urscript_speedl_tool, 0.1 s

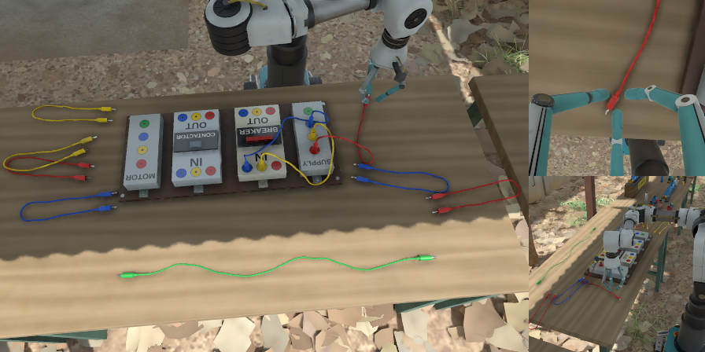R 285 813 645, -1 100 1, -93 -1 37, 25, tips 0 -19 200, 16 9 199, -16 10 199. Base. Camera 876, -2 90 44, 100 2 0

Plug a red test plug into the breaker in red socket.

speedl(in_tool([0.000, 0.000, 0.000, 0.00, 0.00, 0.00]), a=5)
rq_move(218)
set_thumb([0.000, 0.000, 0.000])
set_index([0.000, 0.000, 0.000])
set_middle([0.000, 0.000, 0.000])
set_base([0.000, 0.000, 0.00])
